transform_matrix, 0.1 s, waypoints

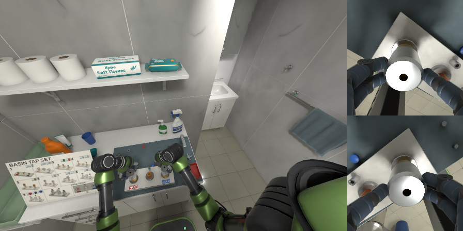R 423 -18 1054, -2 -3 -100, -53 -84 3, 43, tips 0 -30 145, 12 30 147, -12 31 146. L 431 189 1054, -1 2 -100, 47 -88 -2, 44, tips 0 30 145, 12 -30 147, -12 -31 146. Base. Camera 114 -15 1792, 71 -14 -69, -19 -98 0
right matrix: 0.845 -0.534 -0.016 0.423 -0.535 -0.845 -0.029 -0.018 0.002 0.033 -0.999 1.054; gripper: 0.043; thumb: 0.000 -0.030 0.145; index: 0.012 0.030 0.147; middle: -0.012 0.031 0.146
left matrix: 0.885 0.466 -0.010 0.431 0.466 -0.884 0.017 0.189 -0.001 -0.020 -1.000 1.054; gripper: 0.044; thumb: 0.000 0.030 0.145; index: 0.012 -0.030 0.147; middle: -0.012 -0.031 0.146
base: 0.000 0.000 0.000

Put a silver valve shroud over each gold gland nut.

right matrix: 0.845 -0.535 -0.004 0.423 -0.535 -0.845 -0.020 -0.018 0.008 0.019 -1.000 1.049; gripper: 0.028; thumb: 0.000 -0.014 0.140; index: 0.012 0.016 0.144; middle: -0.012 0.017 0.143
left matrix: 0.884 0.467 -0.009 0.431 0.467 -0.884 0.017 0.189 0.000 -0.019 -1.000 1.049; gripper: 0.029; thumb: 0.000 0.014 0.141; index: 0.012 -0.016 0.144; middle: -0.012 -0.017 0.143
